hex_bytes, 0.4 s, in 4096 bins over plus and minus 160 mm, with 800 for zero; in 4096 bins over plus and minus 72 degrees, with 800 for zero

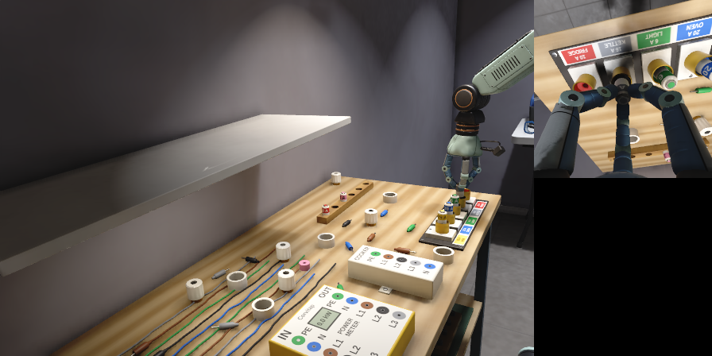R 529 425 1125, -6 100 0, -97 -6 -22, 15, tips 0 -16 146, 14 7 146, -14 8 146. Base. Camera 514, -3 30 95, 100 9 0

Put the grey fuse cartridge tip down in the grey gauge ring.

7FF7F18B680A7D7AA1FEC800800800800800800800800800800800800
